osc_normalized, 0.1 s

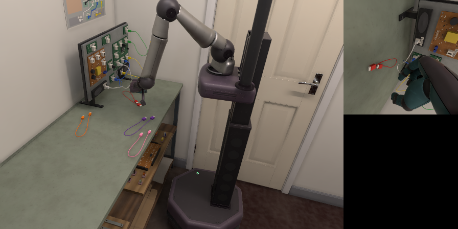R 477 -18 982, -18 -81 -56, 98 -9 -19, 17, tips 15 24 124, 15 70 126, 6 43 74, -10 41 66, -21 39 60. Base. Camera 120 1258 1667, 11 -84 -53, -98 -17 7

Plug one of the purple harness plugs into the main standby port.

[-0.027, 0.080, -0.057, 0.043, -0.067, -0.072, 0.65, 0.000, 0.000, 0.000, 0.000, 0.000, 0.000, 0.000, 0.000, 0.000, 0.000, 0.000, 0.000, 0.000, 0.000, 0.000, 0.000, 0.000, 0.000]
